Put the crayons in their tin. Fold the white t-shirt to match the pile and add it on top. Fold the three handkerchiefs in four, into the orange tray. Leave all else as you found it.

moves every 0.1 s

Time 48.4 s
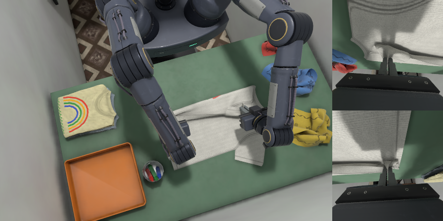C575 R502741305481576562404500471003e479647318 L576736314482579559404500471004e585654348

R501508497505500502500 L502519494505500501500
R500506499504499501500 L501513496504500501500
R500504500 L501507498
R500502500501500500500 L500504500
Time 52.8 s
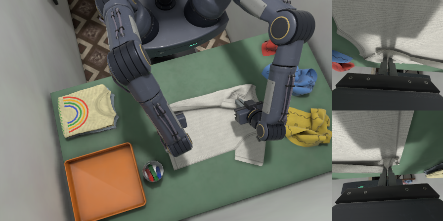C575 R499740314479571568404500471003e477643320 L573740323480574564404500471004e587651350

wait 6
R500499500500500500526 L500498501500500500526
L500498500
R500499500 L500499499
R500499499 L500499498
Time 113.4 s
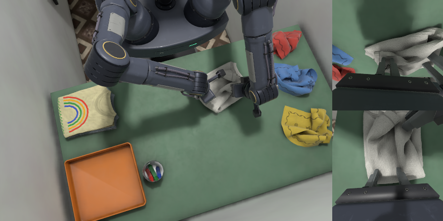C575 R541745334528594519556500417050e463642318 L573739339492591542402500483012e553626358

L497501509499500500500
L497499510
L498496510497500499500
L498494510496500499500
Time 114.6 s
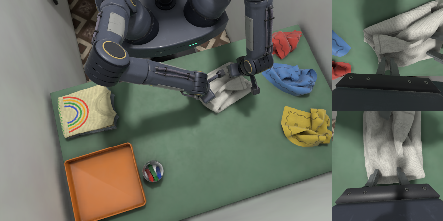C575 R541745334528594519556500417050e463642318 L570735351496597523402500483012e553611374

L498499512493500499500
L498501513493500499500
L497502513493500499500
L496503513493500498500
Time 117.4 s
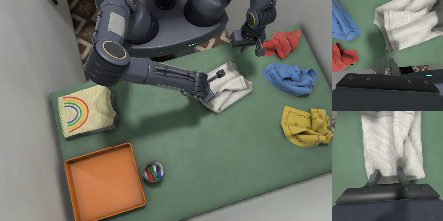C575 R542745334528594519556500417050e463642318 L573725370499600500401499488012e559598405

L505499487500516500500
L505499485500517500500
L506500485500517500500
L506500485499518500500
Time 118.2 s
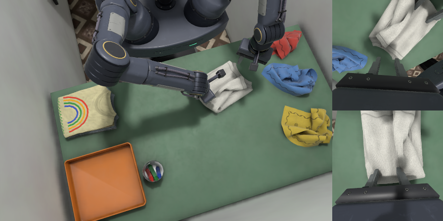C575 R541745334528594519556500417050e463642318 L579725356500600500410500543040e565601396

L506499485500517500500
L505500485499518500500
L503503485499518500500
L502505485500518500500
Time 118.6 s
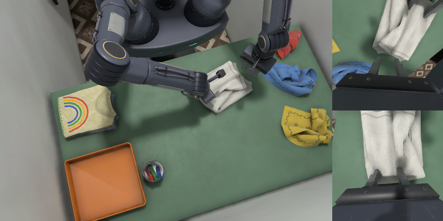C575 R542745334528594519556500417050e463642318 L581726349500600500424500566040e568603392

L501508486500518500500
L500511487500517500500e502508482
L499511487499516500500e501508482
L498510489499514500500e503508486
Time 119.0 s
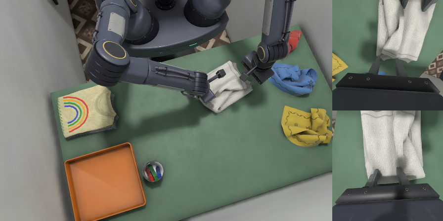C575 R542745334528594519556500417050e463641318 L581730342500600500445500583040e569607384

L498507493500510500500
L499504496500507500500
L499501498
hold
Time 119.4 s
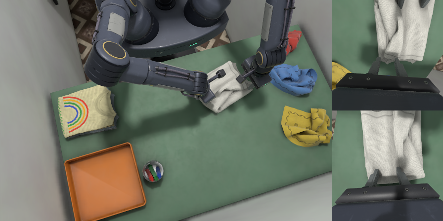C575 R542745334528594519556500417050e463642318 L581733340500600500454500589040e570609382

hold
L499501500500501500500
L498503499500502500500
L497506499500504500500
L496510499500505500500
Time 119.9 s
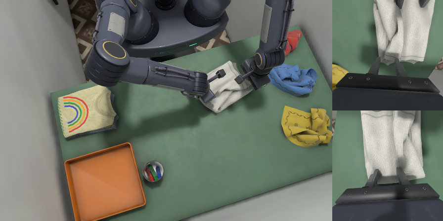C575 R542745334528594519556500417050e463642318 L580734339500600500457500590040e571610380

L497513499500504500500
L498514498499503500500
L498513500
L499511501500501500500
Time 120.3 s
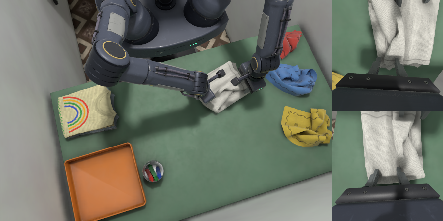C575 R542745334528594519556500417050e463642318 L579741338500600500462500592040e571613375

L500508501
L500505500
hold
L499500501
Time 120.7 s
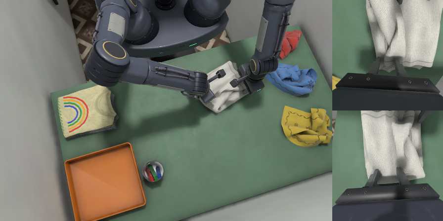C575 R542745334528594519556500417050e463642318 L579743338500600500462500593040e572614373

hold
hold
L500500501500500500496
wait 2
L499499500
L499499500500500500496
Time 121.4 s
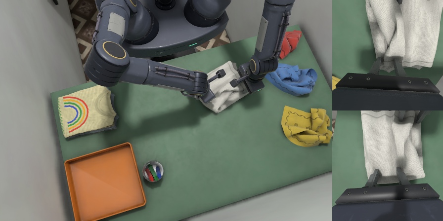C575 R542745334528594519556500417050e463642318 L579743338500600500462500593036e572615373

hold
L500500501500500500496
hold
L500499501499500499496
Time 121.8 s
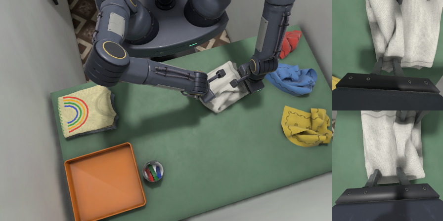C575 R542745334528594519556500417050e463642318 L579743338500600500462500593028e572615373

hold
L499499500500500500496
L500500500
L500500501500500500496
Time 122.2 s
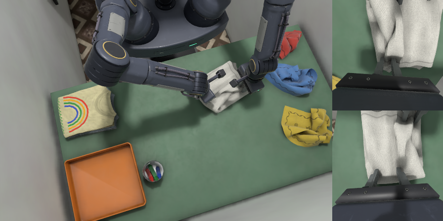C575 R542745334528594519556500417050e463642318 L579743338500600500462500593020e571614373

hold
L499499501500500500496
hold
L500499500500500500497
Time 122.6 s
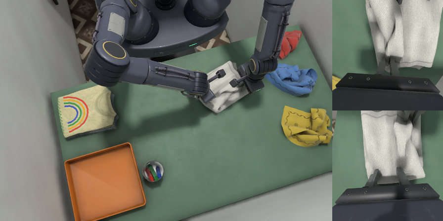C575 R542745334528594519556500417050e463642318 L579743339500600500462500593012e571614373

hold
L500500501500500500497
hold
hold
hold
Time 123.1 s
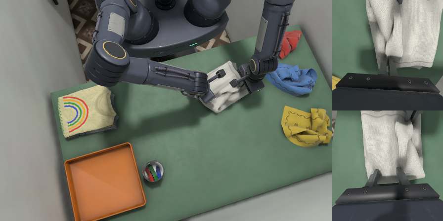C575 R542745334528594519556500417050e463642318 L579743338500600500462500593005e571614373

L499499501500500500497
L500499500
L501499500
L502498500500500500506
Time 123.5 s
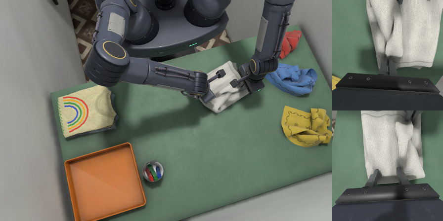C575 R542745334528594519556500417050e463642318 L580743338500600500462500593004e572614373

L504495500
L505495500499499500500
L507495500499499501500
L508496500498497503500
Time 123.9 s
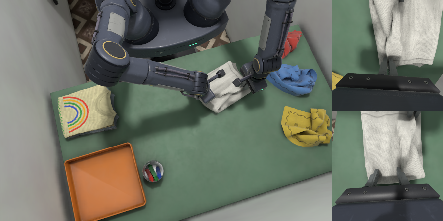C575 R541745334528594519556500417050e463642318 L582741338499600500461500592005e573614375

L508497500497495505500
L509499501497494506500
L509501500496493507500
L508502500497493507500
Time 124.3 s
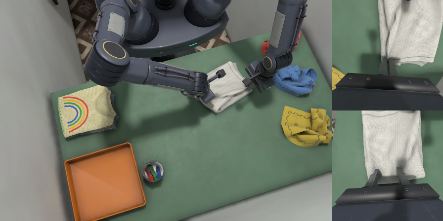C575 R542745334528594519556500417050e463642318 L586741338491599495453500588005e582614379

L506502500497494505500
L504502500498496503500
L502502501
L501502501500500501500
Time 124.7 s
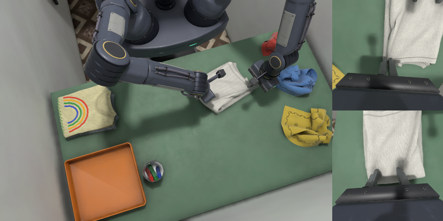C575 R542745334528594519556500417050e463642318 L588742338486599491448500585005e587616380

hold
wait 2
L500499501
hold
L500499501500500499526
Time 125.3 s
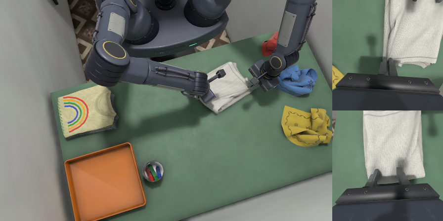C575 R542745334528594519556500417050e463642318 L588743338485598491448500585005e588616380

hold
hold
hold
hold
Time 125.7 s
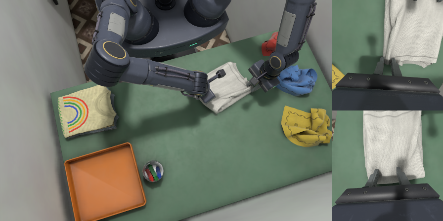C575 R542745334528594519556500417050e463642318 L588742338485599491448500585027e588616380

hold
hold
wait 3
R499498501 L500496501
R499493501 L501491501
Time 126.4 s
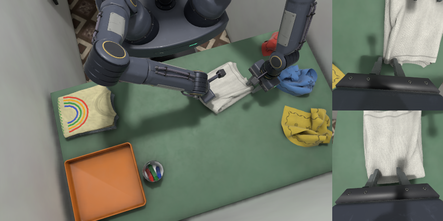C575 R541744334528594519556500417050e463641318 L588742338486599491448500585031e588616381

R499485501500499500500 L503484501
R499479501499498500500 L506479501500499500500
R499480499498495501500 L508478502500496500500
R500483499497491501500 L510479503501494499500
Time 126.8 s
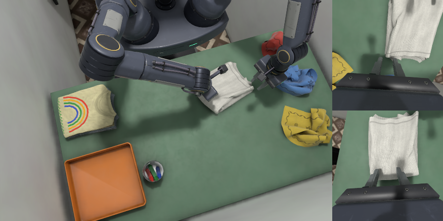C575 R541736334526595519561499421050e461638320 L591733339486599491445500583031e586611387

R499490498496487502500 L512483503502493498500
R498494497495485502500 L513486504502492498500
R499496496495483502500 L513487504502490499500e493495504
R499497497495483502500 L513487505502490498500
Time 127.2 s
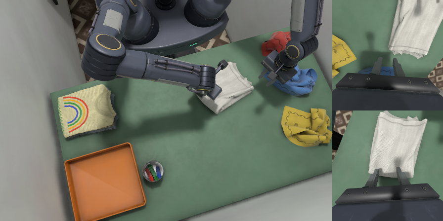C575 R541734332519597517578496438050e462638320 L597726340489599492434499575031e584608391

R499497497495483503500 L513487504502490498500
R498497497495483503500 L513488504502490498500
R498497497494483502500 L513488505502491498500
R498497497494483502500 L513487505502491498500
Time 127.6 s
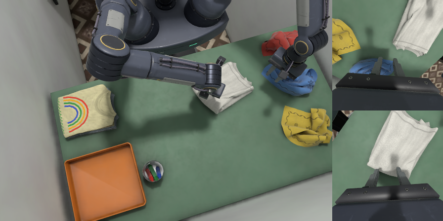C575 R541733331512598514590495458050e465638320 L602722342493600494425499566031e582607394

R499497497495483502500e505504498 L514487504502490498500
R499497497495484502500 L513488504503490498500
R498497496495484503500 L512487504503490498500
R498496497494483503500 L513487504502490498500
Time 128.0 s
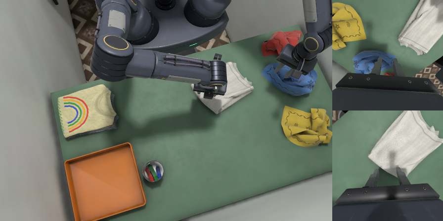C575 R540731329504600507599497486050e467638320 L609716343497600497414499552031e580605395

R498497497494483502500 L513487505502491498500
R499498497495483502500 L512488504502491498500
R499499498496483502500 L510490503501492498500
R499500498497483501500 L508493503501494499500
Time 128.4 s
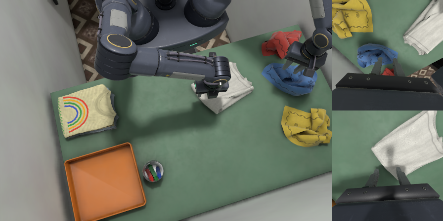C575 R540731327500600501599499512050e469638321 L615711345500600499408500540031e580605397

R499502500498482501500 L504495503
R498505500499482500500 L501497501501499499500
R499506500500482500500
R499506500500483500500e499511494 L499499501500500500500
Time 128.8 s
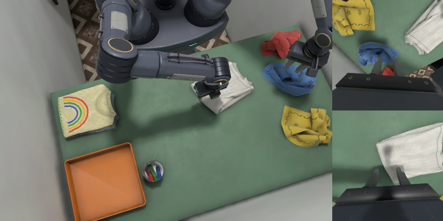C575 R540733327500600500593500536050e469640320 L616710345500600500408500539031e580605397

R499505501500484500500 L499500501
R499504501500485500500
R499503501500489500500
R499502501500494500500
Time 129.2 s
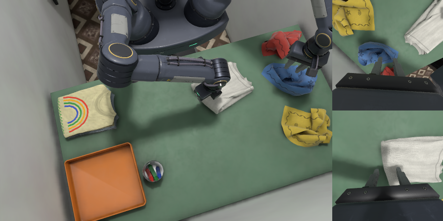C575 R540735327500600500583500556050e469643318 L616710345500600500408500539031e580605397

hold
hold
hold
R500501500500500499500
R500503500501499498500
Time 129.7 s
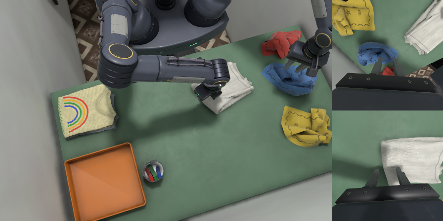C575 R540736327501600500582499558050e469644318 L616710345500600500408500539031e580605397

R500506501502499496500
R501508501502499495500
R501511501503499495500
R500513500503499496500
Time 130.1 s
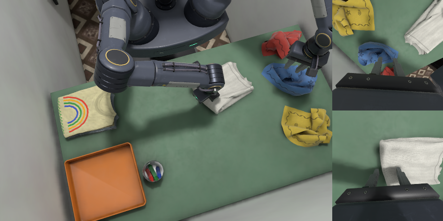C575 R541739327506600504581492559050e466647316 L616710345500600500408500539031e580605397

R500513500502500497500
R500512501
R499511501
R500509501
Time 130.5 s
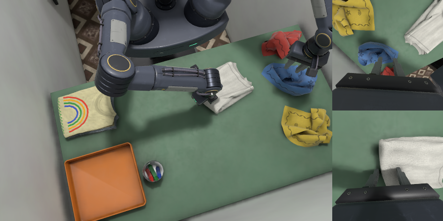C575 R541745327509599506580489559050e466651314 L616710345500600500408500539031e580605397

R500507500
R499505500
hold
R499502501
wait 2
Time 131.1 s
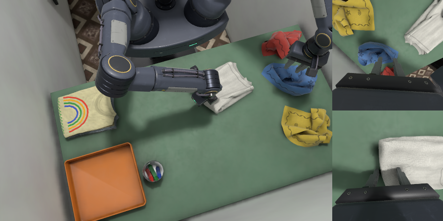C575 R541747327510599506580489558050e467652314 L616710345500600500408500539031e580605397

R499502501500500501494
hold
hold
R498502500499500501494
hold
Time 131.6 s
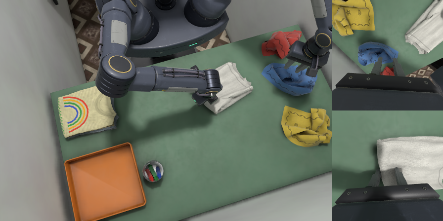C575 R541746327510599506580489559039e467652314 L616710345500600500408500539031e580605397

R498503500500500501494
hold
R497503500499500501494
hold
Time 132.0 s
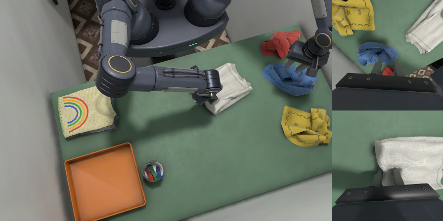C575 R541746327510599506580488559029e467652314 L616710345500600500408500539031e580605397

R497503500500500501494
hold
R497503500500500501494
hold
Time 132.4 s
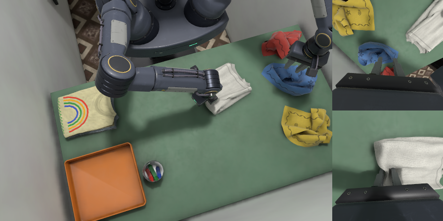C575 R541746327510599506580488559020e466652314 L616710345500600500408500539031e580605397

R498503500499500501494
hold
R498503500500500501494
hold
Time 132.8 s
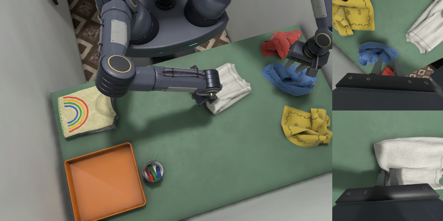C575 R541746327510599506580488559011e466652314 L616710345500600500408500539031e580605397

R498503500499500501497
hold
R498503500500501501497
hold
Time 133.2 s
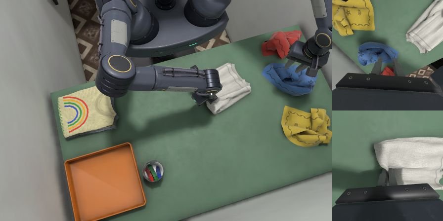C575 R541746327510599506580489559006e467652314 L616710345500600500408500539031e580605397

hold
hold
R498503500499500501497
R498503500499500501504
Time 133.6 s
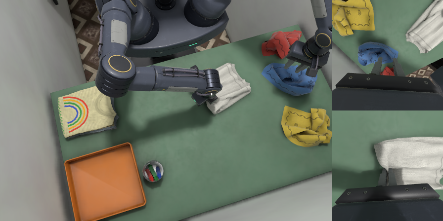C575 R541746327510599506580489559004e467651314 L616710345500600500408500539031e580605397

R498503500500500500504
hold
hold
R499503500
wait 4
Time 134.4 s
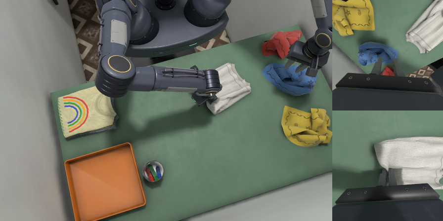C575 R541746327510599506580488559005e466652314 L616710345500600500408500539031e580605397

R499500500499500501490
R499497500499500502500
R499492500499500502500e501498501
R499486501498500502500
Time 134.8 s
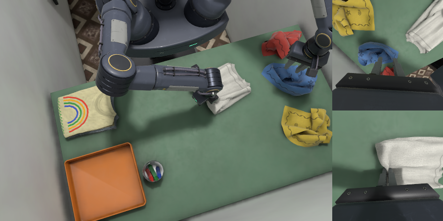C575 R541744327508600505580491559004e467651314 L616710345500600500408500539031e580605397

R499482501498500502500
R500479502499500502500
R502479502499500502500
R503479503498500502500
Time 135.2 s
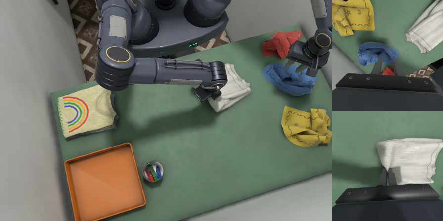C575 R542735327505600503581495559004e467645317 L616710345500600500408500539031e580605397

R504479504
R504479504499500501500
R504480504499500502500
R505480504
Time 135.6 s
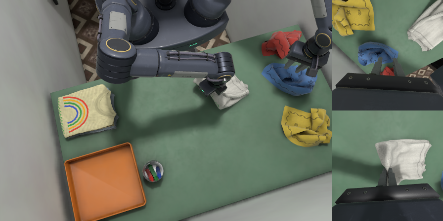C575 R543727329503600501581497559004e469640320 L616710345500600500408500539031e580605397

R505479504499500501500
R503480504
R503479504499500501500e502495503
R503479503
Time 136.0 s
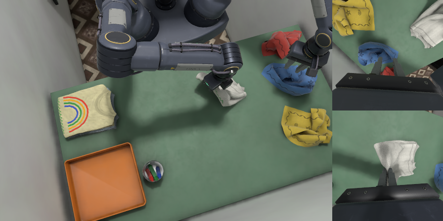C575 R546717330501600500581499559004e470637322 L616710345500600500408500539031e580605397

R502480502500500501500
R501479502
R501479502
R500479502
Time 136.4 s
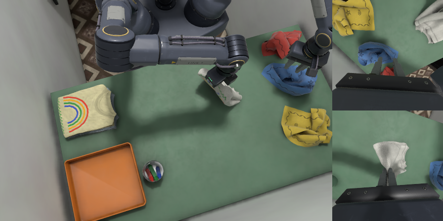C575 R547708331501600500581500559004e470634324 L616710345500600500408500539031e580605397

R500480501
R500483501
R500488501
R500492501
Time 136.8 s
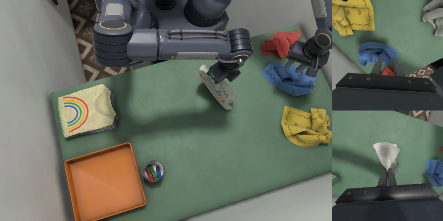C575 R547702331501600500581500559004e469631326 L616710345500600500408500539031e580605397

hold
hold
hold
hold
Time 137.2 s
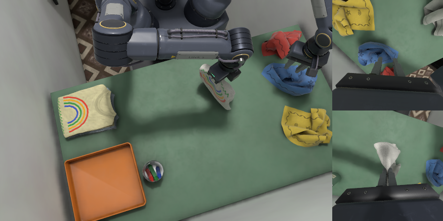C575 R547702331501600500581500559004e469631326 L616710345500600500408500539031e580605397

R499499501
hold
hold
hold
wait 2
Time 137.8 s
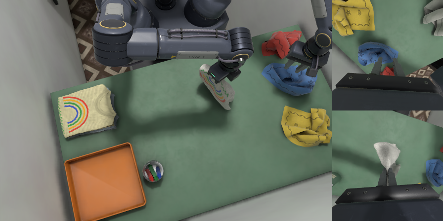C575 R547702331501600500581500559004e469631326 L616710345500600500408500539031e580605397

R498495500
R498490500
R497483500
R496477499
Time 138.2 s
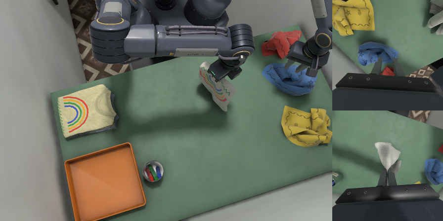C575 R547697331501600500581500559004e468629327 L616710345500600500408500539031e580605397

R495472498
R494470498500501500500
R492473498500504500500
R488479498500507500500
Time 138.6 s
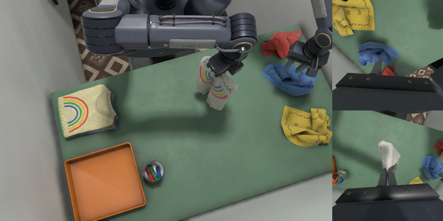C575 R544684330501600500583499556004e465625330 L616710345500600500408500539031e580605397

R484483497500512500500
R480487496500515500500e483493506
R478490496500517501500
R478492496500518501500
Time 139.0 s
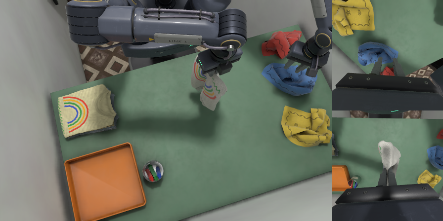C575 R535679327500600500594500535004e458621334 L616710345500600500408500539031e580605397

R478492496500519500500
R479492496500519500500
R480492496500518500500
R480493497500518500500
